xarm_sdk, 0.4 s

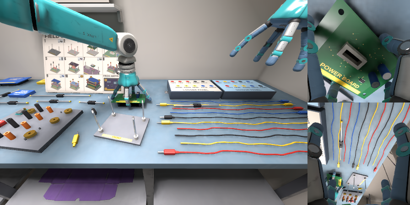R 467 -302 206, -4 18 -98, -83 54 13, 126, tips 0 -73 123, 72 0 123, 0 72 123, -72 0 123. L 553 102 20, 0 1 -100, 100 -3 0, 77, tips 0 49 123, 84 0 118, 0 -42 122, -83 0 118. Base. Head 0 34. Camera 165 0 268, 82 0 -57, 0 -100 0
right.set_servo_cartesian([467.2, -301.9, 206.1, 172.4, 7.6, -124.1])
right.set_gripper_position(850)
right.move_thumb(0.0, -72.6, 123.2)
right.move_index(72.4, 0.0, 123.3)
right.move_middle(0.0, 72.4, 123.3)
right.move_ring(-72.4, 0.0, 123.3)
left.set_servo_cartesian([553.3, 101.8, 20.0, 179.7, -0.7, 88.0])
left.set_gripper_position(521)
left.move_thumb(0.0, 48.5, 123.1)
left.move_index(83.5, 0.0, 118.0)
left.move_middle(0.0, -42.2, 122.0)
left.move_ring(-83.1, 0.0, 118.4)
base.move(0.0, 0.0, 0.0)
head.move(0.1, 34.4)

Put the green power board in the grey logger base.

right.set_servo_cartesian([467.1, -301.9, 206.2, 172.4, 7.6, -124.1])
right.move_index(72.3, 0.0, 123.3)
right.move_ring(-72.3, 0.0, 123.3)
left.set_servo_cartesian([552.4, 101.7, 78.2, 179.7, -0.7, 88.0])
left.set_gripper_position(424)
left.move_thumb(0.0, 35.1, 122.1)
left.move_index(75.4, 0.0, 121.4)
left.move_middle(0.0, -27.7, 121.0)
left.move_ring(-76.1, 0.0, 121.8)
